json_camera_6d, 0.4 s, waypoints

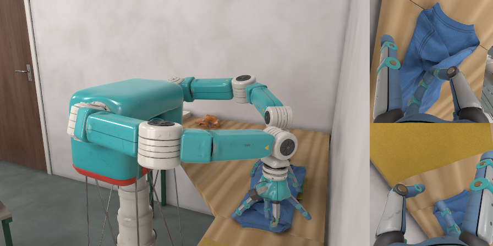R 222 253 790, -1 96 27, 3 -27 96, 35, tips 0 -24 123, 95 0 110, 0 24 123, -96 0 108. L 283 188 975, 0 96 27, -67 20 -71, 0, tips 0 7 121, 83 0 119, 0 -3 118, -75 0 122. Base. Camera 564, 0 -96 -28
{"right": {"position": [0.222, 0.253, 0.790], "rotation": [-0.999, -0.018, 0.028, 0.032, -0.271, 0.962], "gripper": 0.035, "thumb": [0.000, -0.024, 0.123], "index": [0.095, 0.000, 0.110], "middle": [0.000, 0.024, 0.123], "ring": [-0.096, 0.000, 0.108]}, "left": {"position": [0.283, 0.188, 0.975], "rotation": [0.741, 0.183, -0.646, -0.672, 0.202, -0.713], "gripper": 0.000, "thumb": [0.000, 0.007, 0.121], "index": [0.083, 0.000, 0.119], "middle": [0.000, -0.003, 0.118], "ring": [-0.075, 0.000, 0.122]}, "base": [0.000, 0.000, 0.000]}

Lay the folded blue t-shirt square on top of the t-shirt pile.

{"right": {"position": [0.225, 0.256, 0.787], "rotation": [-0.999, -0.018, 0.027, 0.031, -0.271, 0.962], "gripper": 0.035, "thumb": [0.000, -0.024, 0.123], "index": [0.097, 0.000, 0.108], "middle": [0.000, 0.024, 0.123], "ring": [-0.098, 0.000, 0.108]}, "left": {"position": [0.314, 0.230, 0.970], "rotation": [0.609, 0.226, -0.760, -0.793, 0.167, -0.585], "gripper": 0.000, "thumb": [0.000, -0.014, 0.105], "index": [0.085, 0.000, 0.118], "middle": [0.000, 0.022, 0.096], "ring": [-0.076, 0.000, 0.122]}, "base": [0.000, 0.000, 0.000]}
